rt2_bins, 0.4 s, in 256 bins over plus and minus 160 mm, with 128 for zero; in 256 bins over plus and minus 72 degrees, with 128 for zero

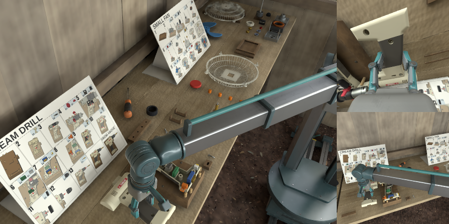R 897 -549 52, 0 0 -100, 96 -29 0, 47. Base. Camera 1345 -275 920, -67 -31 -67, -46 89 5

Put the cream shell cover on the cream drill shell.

0 91 133 169 128 128 130 155 128 128 128
